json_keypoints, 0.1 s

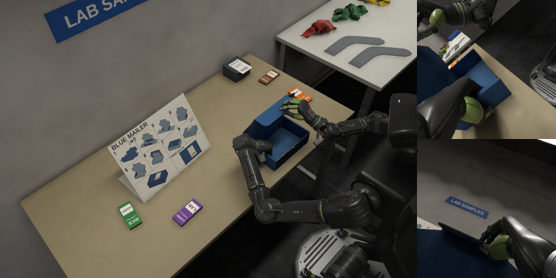R 532 -25 1075, 91 34 -22, 23 0 97, 0, tips 17 40 125, 25 52 125, 5 54 126, -13 55 123, -26 52 109. L 498 117 873, -5 -5 -100, 11 99 -5, 2, tips 16 -37 124, 22 -55 126, 3 -54 124, -13 -52 121, -28 -51 109. Base. Camera -117 914 2186, 51 -40 -76, -68 -73 -7
{"right": {"points": [422.4, -66.3, 1101.2, 529.8, -25.5, 1065.2, 534.4, -25.5, 1084.6], "thumb": [16.6, 40.1, 124.7], "index": [25.1, 51.6, 124.6], "middle": [5.2, 54.0, 126.0], "ring": [-12.7, 54.6, 122.6], "little": [-25.7, 52.3, 109.2]}, "left": {"points": [503.5, 123.0, 993.0, 498.9, 128.6, 872.7, 496.3, 106.3, 873.8], "thumb": [16.3, -37.0, 124.0], "index": [21.9, -55.1, 125.6], "middle": [3.4, -53.9, 124.3], "ring": [-12.6, -52.3, 121.2], "little": [-27.8, -51.3, 109.4]}, "base": [0.0, 0.0, 0.000]}

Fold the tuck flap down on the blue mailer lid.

{"right": {"points": [425.2, -64.7, 1094.8, 530.6, -23.7, 1053.5, 536.3, -23.8, 1072.7], "thumb": [16.6, 43.5, 123.7], "index": [24.3, 50.2, 124.1], "middle": [5.2, 53.0, 125.5], "ring": [-12.6, 54.2, 122.1]}, "left": {"points": [503.3, 122.9, 983.7, 497.5, 127.8, 863.5, 495.3, 108.0, 864.4], "thumb": [21.5, -78.8, 99.1], "index": [18.8, -30.8, 113.4], "middle": [4.5, -44.0, 119.3], "ring": [-11.8, -47.2, 118.9], "little": [-27.7, -50.7, 108.7]}}
